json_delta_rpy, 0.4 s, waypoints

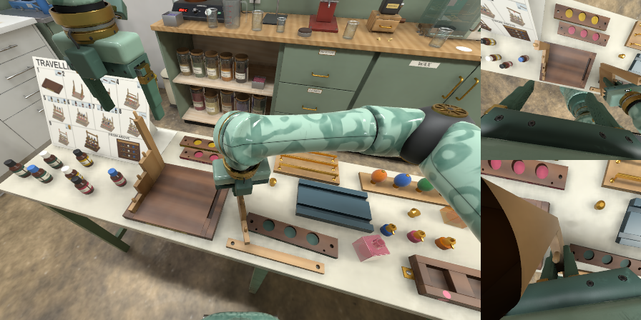R 420 1 109, 14 2 -99, 15 -99 0, 12. L 478 204 309, 0 0 -100, -26 -97 0, 99. Base. Head 0 50. Camera 172 0 520, 64 0 -77, 0 -100 0

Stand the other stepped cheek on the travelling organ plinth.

{"right": {"position": {"x": 3.5, "y": 55.6, "z": 2.5}, "rotation": {"roll": 0.4, "pitch": 0.1, "yaw": -19.3}, "grip": 0.00}, "left": {"position": {"x": 0.0, "y": -0.1, "z": -0.1}}, "base": {"forward": 0.0, "left": 0.2, "turn_left": 0.0}}
